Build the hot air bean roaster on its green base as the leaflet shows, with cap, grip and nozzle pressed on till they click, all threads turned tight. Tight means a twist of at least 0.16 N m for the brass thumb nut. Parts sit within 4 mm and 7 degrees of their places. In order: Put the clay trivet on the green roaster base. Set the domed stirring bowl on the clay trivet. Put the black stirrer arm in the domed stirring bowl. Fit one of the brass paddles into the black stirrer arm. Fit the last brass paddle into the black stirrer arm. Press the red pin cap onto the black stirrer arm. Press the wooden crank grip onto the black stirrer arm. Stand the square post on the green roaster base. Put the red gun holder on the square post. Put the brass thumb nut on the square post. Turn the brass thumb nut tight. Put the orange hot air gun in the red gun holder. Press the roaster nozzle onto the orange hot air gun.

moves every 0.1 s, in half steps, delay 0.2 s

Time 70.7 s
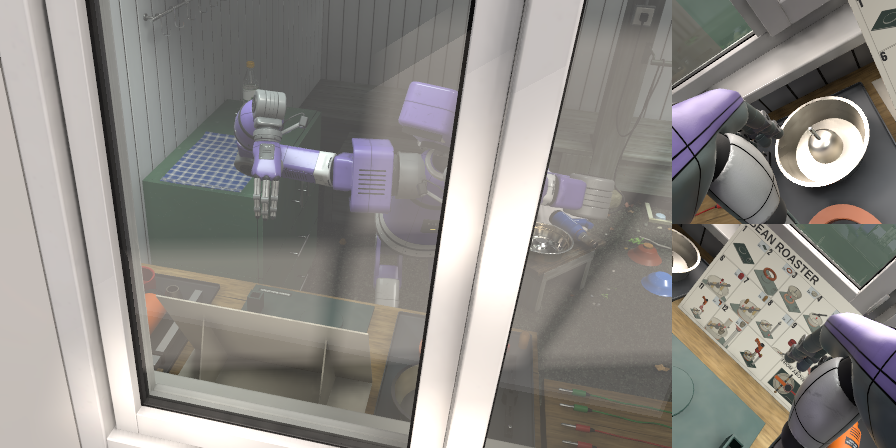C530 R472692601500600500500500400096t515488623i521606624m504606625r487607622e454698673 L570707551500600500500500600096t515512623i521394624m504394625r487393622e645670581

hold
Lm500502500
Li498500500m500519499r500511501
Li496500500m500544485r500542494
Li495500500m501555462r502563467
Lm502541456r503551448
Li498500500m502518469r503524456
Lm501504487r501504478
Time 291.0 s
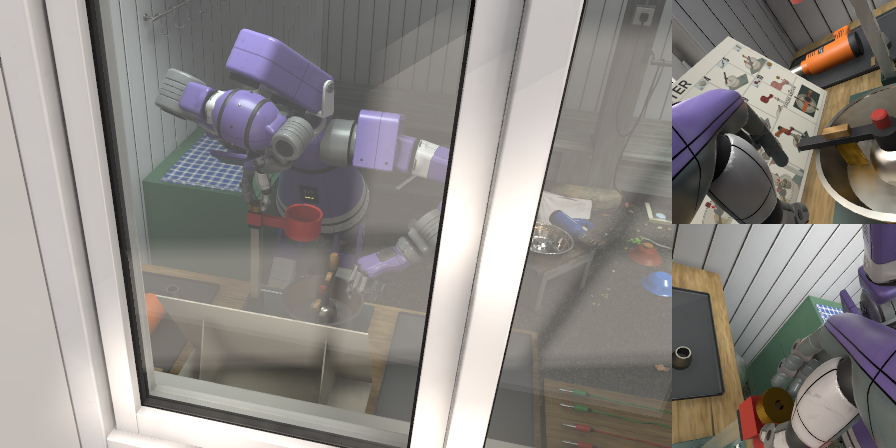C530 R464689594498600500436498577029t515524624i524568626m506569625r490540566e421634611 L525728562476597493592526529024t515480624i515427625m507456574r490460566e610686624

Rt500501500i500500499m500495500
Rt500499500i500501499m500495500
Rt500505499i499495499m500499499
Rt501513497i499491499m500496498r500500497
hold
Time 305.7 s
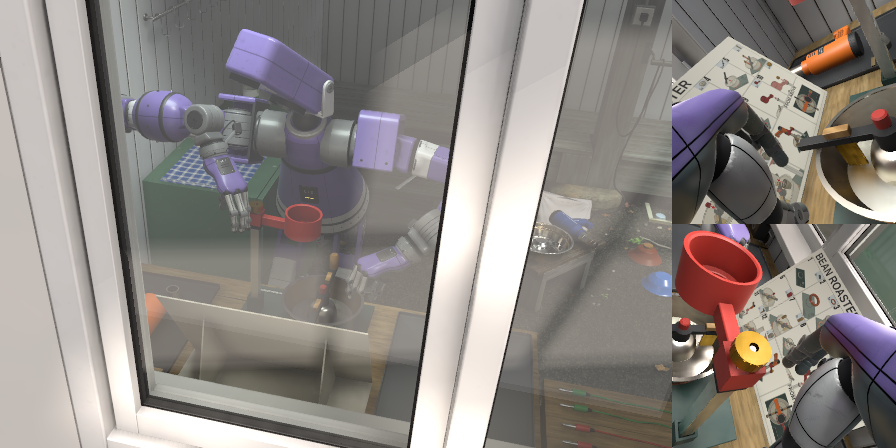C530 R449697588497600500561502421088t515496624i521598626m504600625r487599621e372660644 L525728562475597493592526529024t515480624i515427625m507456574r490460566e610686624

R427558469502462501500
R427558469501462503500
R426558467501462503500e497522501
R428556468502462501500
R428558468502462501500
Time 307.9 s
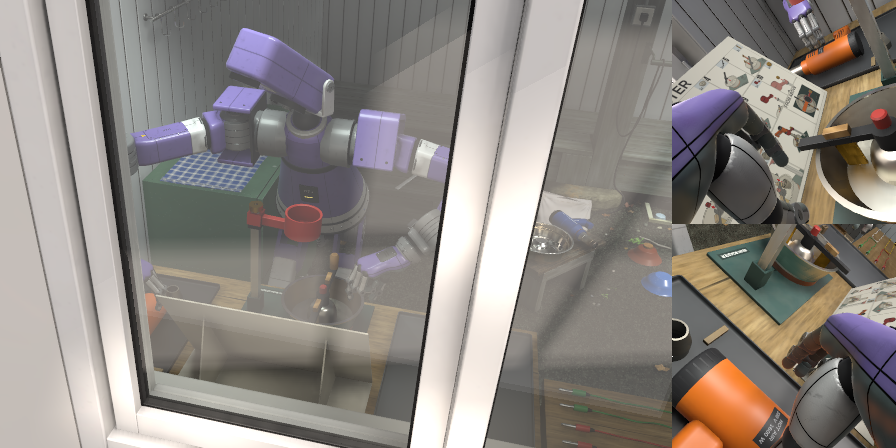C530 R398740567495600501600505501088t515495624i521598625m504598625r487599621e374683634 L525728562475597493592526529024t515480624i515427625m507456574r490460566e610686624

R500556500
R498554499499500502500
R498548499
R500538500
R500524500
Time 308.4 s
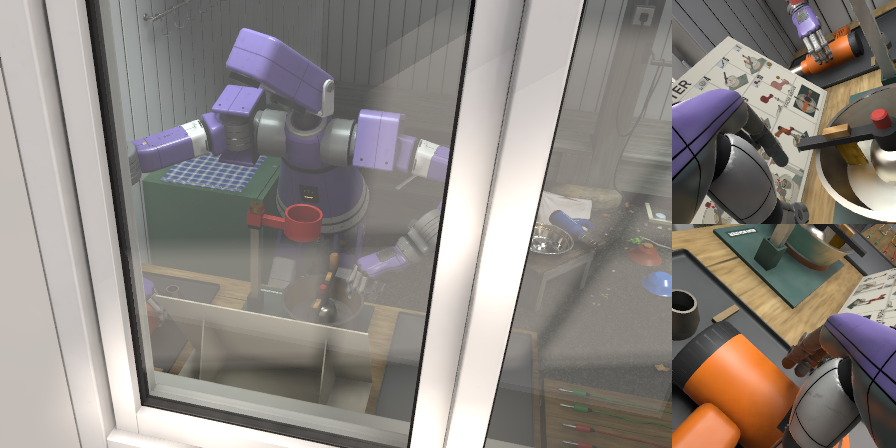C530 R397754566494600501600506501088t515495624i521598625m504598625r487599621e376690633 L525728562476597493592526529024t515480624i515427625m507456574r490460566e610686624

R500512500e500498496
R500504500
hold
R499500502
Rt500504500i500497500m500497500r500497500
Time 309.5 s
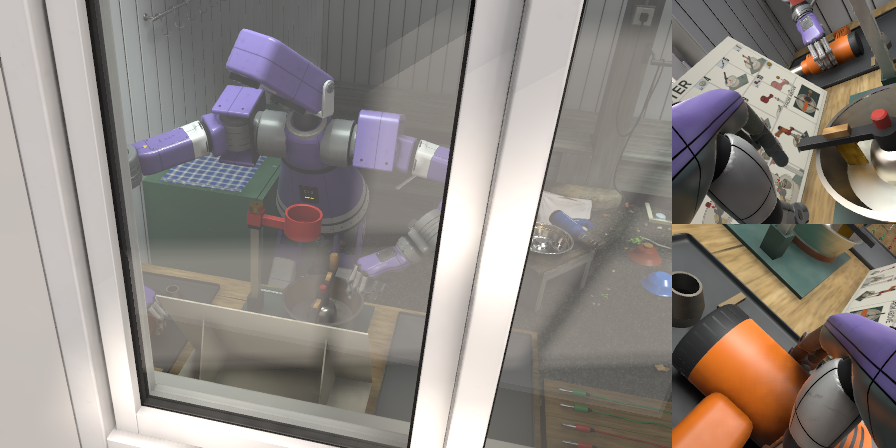C530 R397758566494600501600506501076t515502624i521592625m504593625r488593621e376690632 L525728562476597493592526529024t515480624i515427625m507456574r490460566e610686624

Rt499500500i500501500m500495500r500495500
Rm500495500r500495500
Rt500509500i500495500m500498499r500497500
Rt501527498i500485500m500494499
Rt503541493i500477499m500490498
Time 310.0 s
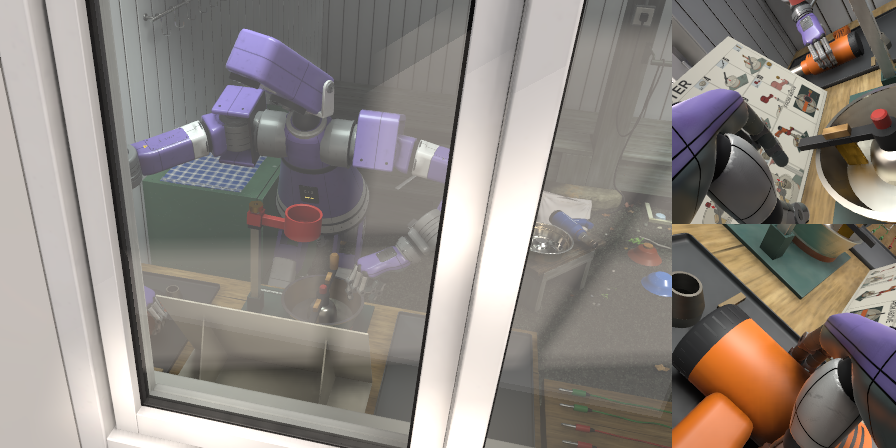C530 R397758566494600501600506501070t515504624i521592625m504587626r488584621e376690632 L525728562475597493592526529024t515480624i515427625m507456574r490460566e610686624

Rt503544491i500476498m500488498r500494500
R500494500t503543490i500474498m500485498r500493500
R500486500
R501466498t502543490
R501446498i499473498
R501428498
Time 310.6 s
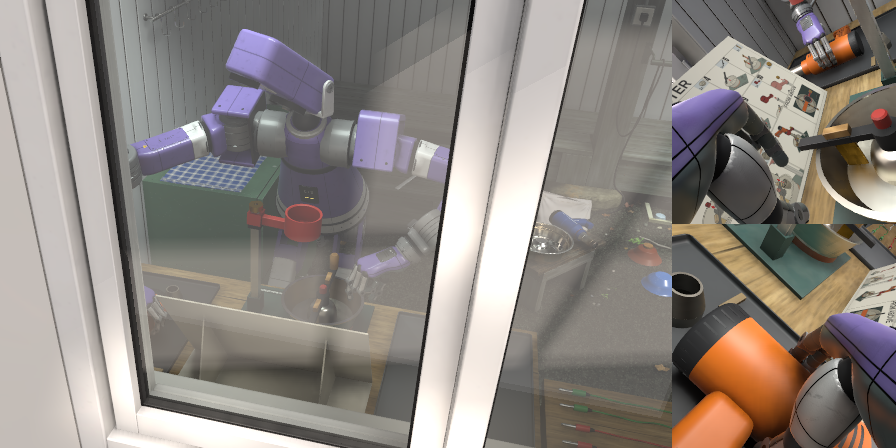C530 R397757567495600501600505501065t516508625i521590625m504587625r487584622e376690632 L525729562476597493592526529024t515480624i515427625m507456574r490460566e610686624

R502430501
R500442500
R500464500502500501500
R500482500
hold
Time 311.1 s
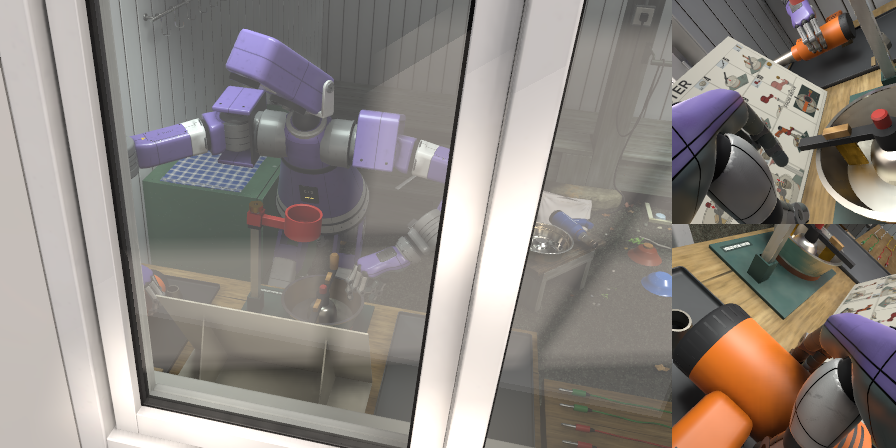C530 R397742566495600501600505501065t516508625i520590625m504586625r487583622e374684634 L525728562476597493592526529024t515480624i515427625m507456574r490460566e610686624

R502496501
hold
hold
Rt500543490r501493499 B494502500
R500496500 B484506500
B473510500
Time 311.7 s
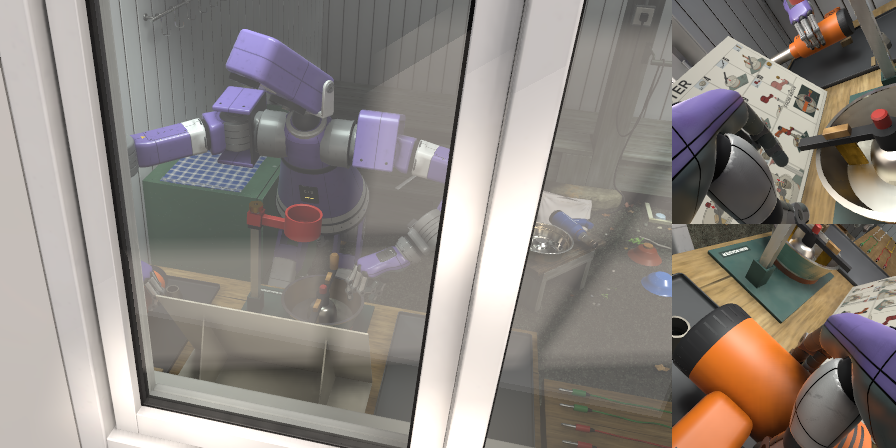C530 R397741566495600501600505501065t516508625i520590625m504586625r487583622e375684635 L525729562476597493592526529024t515480624i515427625m507456574r490460566e610686624

B463514500
B454518500
B446520500
B441522500
B439523500
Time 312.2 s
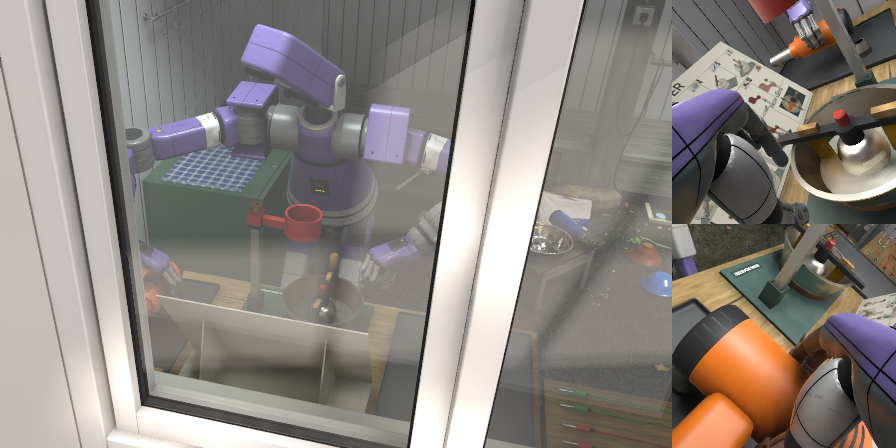C530 R408741582495600502600505501065t515507625i520589625m504586625r488583622e387684653 L536729578476597493592525529024t515480624i515427625m507456574r490460566e623686643

R500496500499500502500 B439523499
B440523499
B444521500
R500496500 B449519500
B456516500
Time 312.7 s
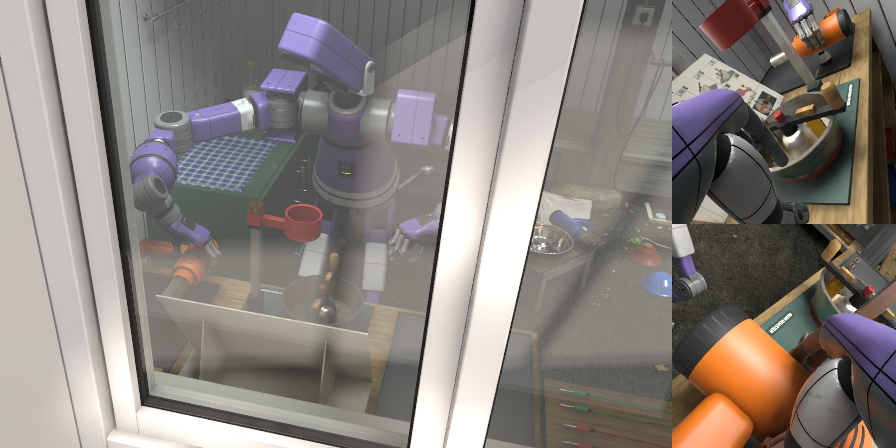C530 R425741609494600501600506501065t515507625i520589625m504586625r488583622e402684677 L553728605475597493592526529024t515480624i515427625m507456574r490460566e638686666

B464513500
B475509500
L498502496500500500500 B486505500
L498502496
hold
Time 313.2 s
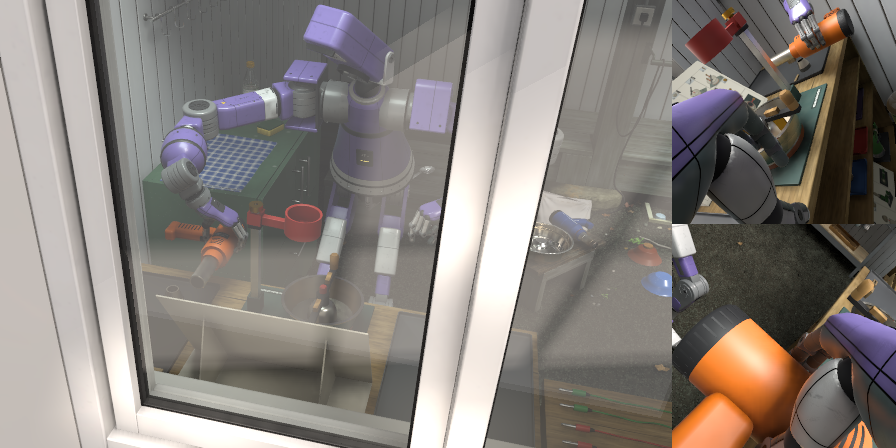C530 R438740629494600501600506501065t515507625i520589625m504586625r488583622e415684697 L566728625475597492592526529024t515480624i515427625m507456574r490460566e651686686

hold
hold
hold
hold
hold
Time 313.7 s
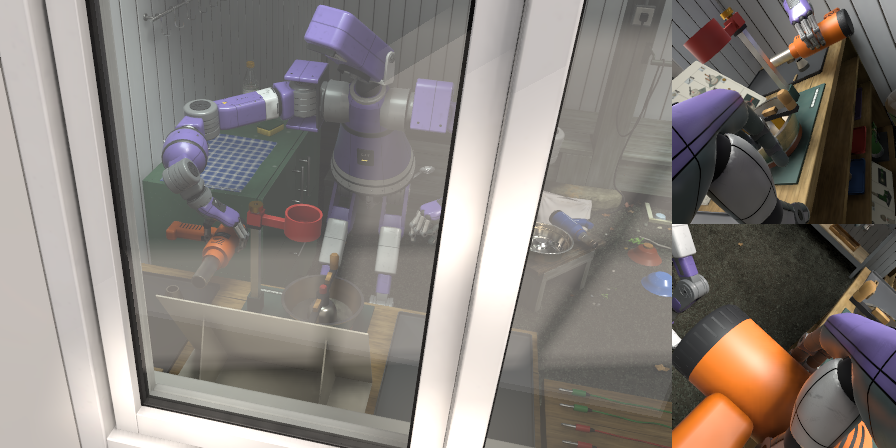C530 R438741630494600501600506501065t515507625i520589625m504586625r488583622e415684697 L566729625475597492592526529024t515480624i515427625m507456574r490460566e651686687

R501486498499504497500
R504474498497510493500
R505458496495518490500
R509444494494526484500
R511434490494530480500
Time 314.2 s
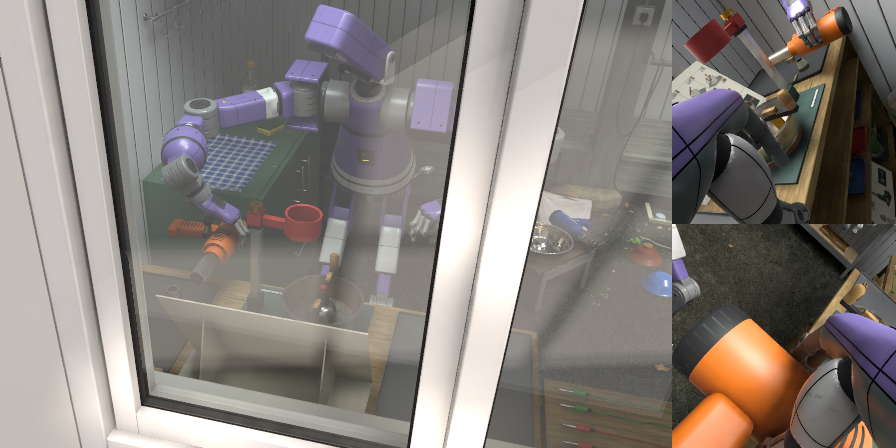C530 R439736629499600500600501494065t515507625i520589625m504586625r488583622e414683700 L566729625475597492592526529024t515480624i515427625m507456574r490460566e651686687

R512432489492530478500
R512432489492532478500
R514432490492532478500e486486536
R514432490492532478500t500543489i500474497m501486498e487488535
R514434490492532478500e488488537
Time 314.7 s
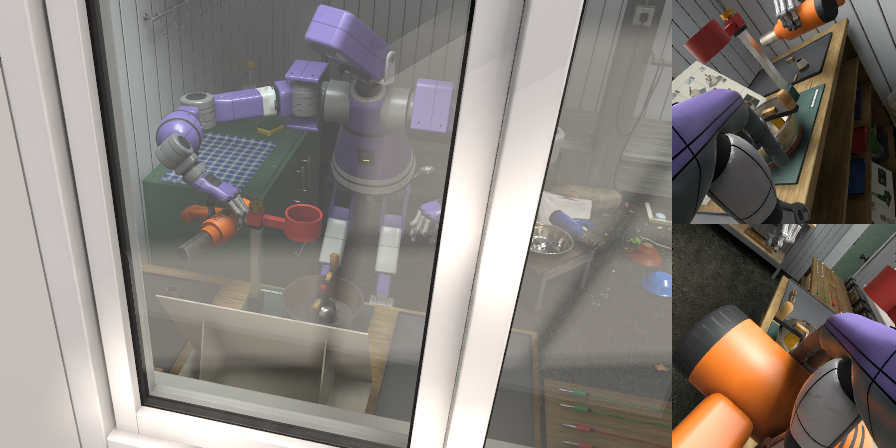C530 R443719626518598491592480467065t515507625i520589625m504586625r488583621e411681708 L566728625475597492592526529024t515480624i515427625m507456574r490460566e651686687

R516434489492530478500e490492534
R518432488491530477500i500476498e491492532
R516436489492532478500e492490528
R516436489492532478500e492488531
R518434488492532478500
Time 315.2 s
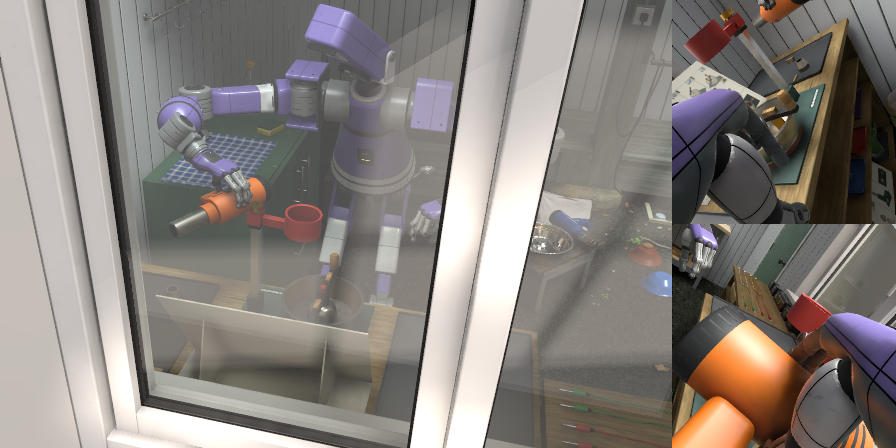C530 R448702622532592476573460444065t513506624i521588625m505586625r488583621e408679717 L566729625475597493592526529024t515480624i515427625m507456574r490460566e651686687

R518434488492530478500t503545490m500487498r500494500
R518436488492530478500
R519438489492532478500
R520438487492532478500
R520438487492530478500
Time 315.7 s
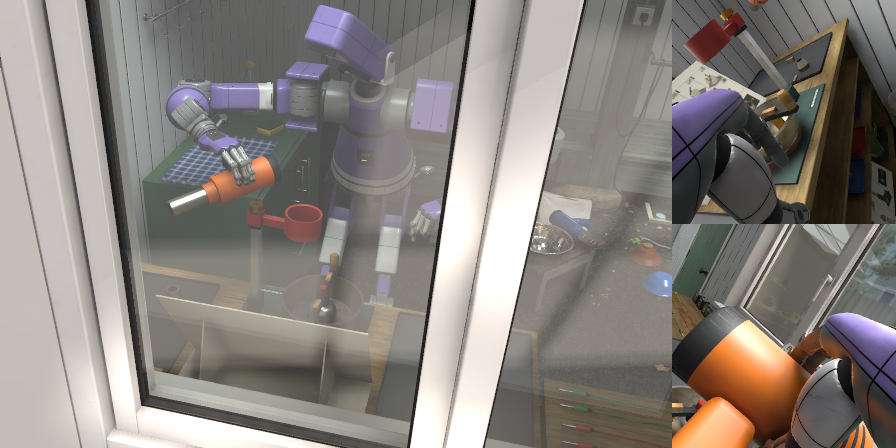C530 R453687618540583461547445431065t513506624i521588625m504586625r488583622e407677722 L566728625475597492592526529024t515480624i515427625m507456574r490460566e651686687

R520436487492530478500t504545490r500494499
R520438487491530477500
R523440486489528476500
R525444487490526475500
R525444487490524475500t505545490m500488498
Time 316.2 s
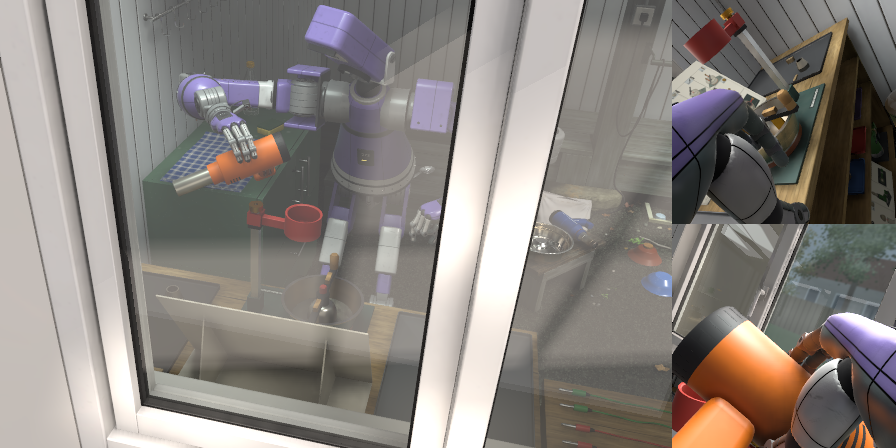C530 R458671614542571443514433427065t513506624i521588625m504585625r487583621e407673725 L566729625475597492592526529024t515480624i515427625m507456574r490460566e651686687

R524440485489526474500
R525440483489528474500
R525440483487528472500
R526440481487528472500
R526442481487526472500t506545490
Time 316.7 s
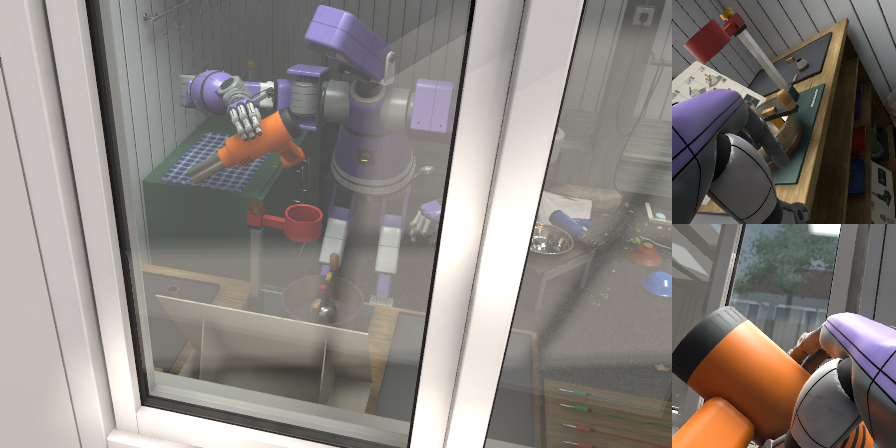C530 R465655609541554427481426435065t514506624i521588625m504585625r487583621e408672719 L566729625475597492592526529024t515480624i515427625m507456574r490460566e651686687

R529442481487526472500
R530444479489526474500
R533442478489528474500
R534444477486528474500
R538450474487526475500e559478417
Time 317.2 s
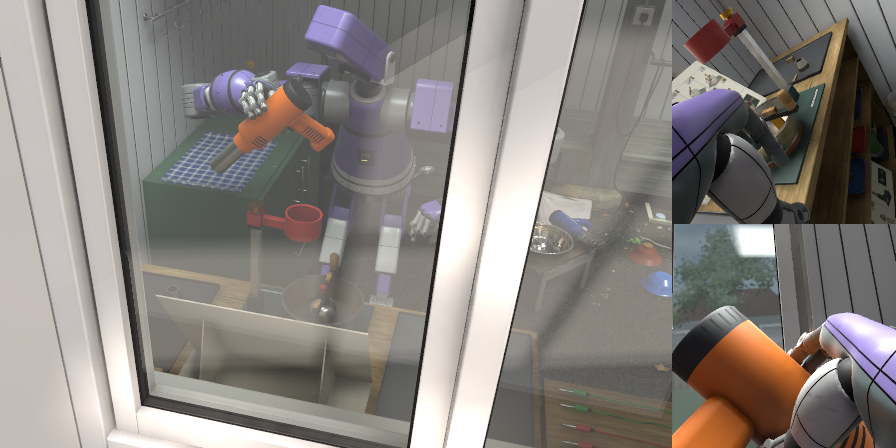C530 R473638602531533411446429455065t515506624i521588625m504585625r487583621e416672697 L566729625476597492592526529024t515480624i515427625m507456574r490460566e651686687

R539454473489526474500e567474419
R545458472489528474500e577472418
R548468467489528474500e587478421
R549486465489526474500e589488429
R548506467487526472500t507545489e592496435
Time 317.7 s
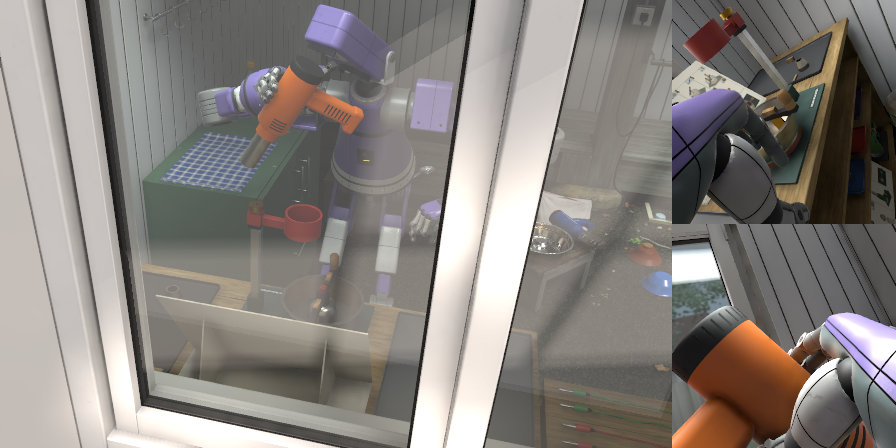C530 R482627595516518403424440476065t514506624i521588625m504585625r487583621e430667680 L566729625476597492592526529024t515480624i515427625m507456574r490460566e651686687

R540528471487526475500
R536544478487526475500
R527556484489526474500
R519558489489524476500
R513546491490520482500e547520483
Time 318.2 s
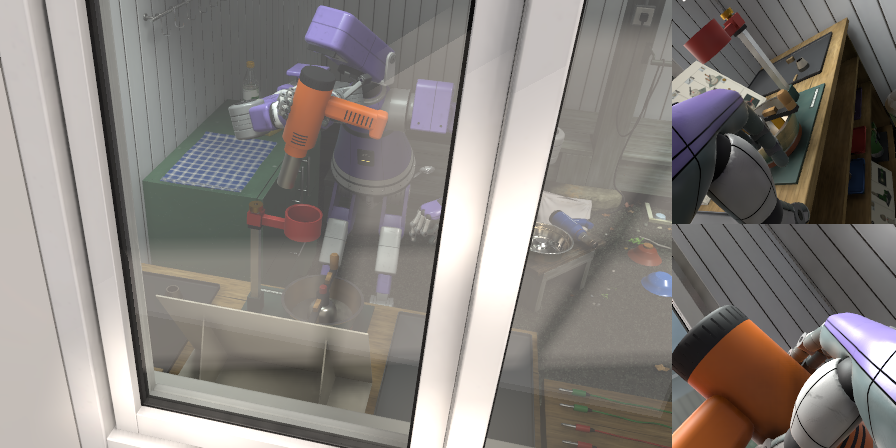C530 R492635587493504400408462505065t515507624i521588625m504585625r487583621e456670662 L566728625475597492592526529024t515480624i515427625m507456574r490460566e651686687

R508532495494514487500
R503514499
R502504501500502496500
hold
hold
